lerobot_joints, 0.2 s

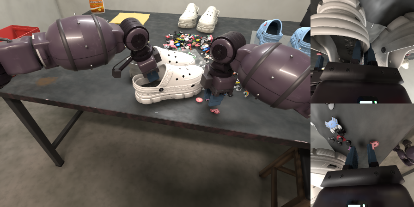R joints 98 40 -49 81 66 -100 -60, 793 -71 33, -1 0 -100, -91 -42 1, 26. L joints 101 59 -60 89 73 -69 -8, 840 140 62, 30 -23 -93, 85 50 16, 12. Torso joints 75. Camera 338 18 403, 72 16 -68, 22 -98 0
{"right_j1.pos": 97.6, "right_j2.pos": 40.0, "right_j3.pos": -49.2, "right_j4.pos": 81.0, "right_j5.pos": 66.0, "right_j6.pos": -99.8, "right_j7.pos": -59.8, "right_grip.pos": 28, "left_j1.pos": 101.1, "left_j2.pos": 58.6, "left_j3.pos": -60.5, "left_j4.pos": 88.8, "left_j5.pos": 73.2, "left_j6.pos": -68.8, "left_j7.pos": -8.1, "left_grip.pos": 13, "t1.pos": 75.3}

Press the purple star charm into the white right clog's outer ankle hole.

{"right_j1.pos": 100.1, "right_j2.pos": 37.2, "right_j3.pos": -49.9, "right_j4.pos": 73.8, "right_j5.pos": 65.2, "right_j6.pos": -98.5, "right_j7.pos": -63.2, "right_grip.pos": 28, "left_j1.pos": 100.7, "left_j2.pos": 59.5, "left_j3.pos": -60.3, "left_j4.pos": 89.1, "left_j5.pos": 73.0, "left_j6.pos": -68.7, "left_j7.pos": -8.7, "left_grip.pos": 0, "t1.pos": 75.1}
